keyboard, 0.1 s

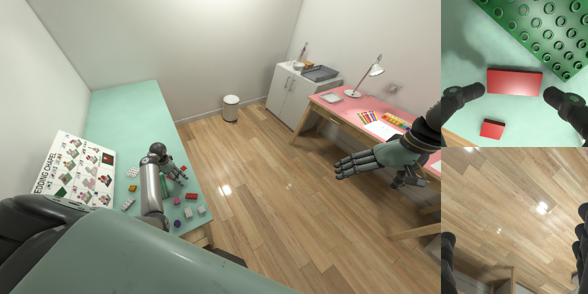R 447 400 224, 0 100 0, -94 0 34, 126, tips 0 -75 145, 23 74 147, 0 74 147, -23 74 147. L -299 774 448, 0 100 -1, -90 1 45, 60, tips 0 39 137, 23 -101 131, 0 -38 138, -23 -101 131. Base. Head 20 49. Camera 799, 0 76 66, 100 0 0

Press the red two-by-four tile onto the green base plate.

-
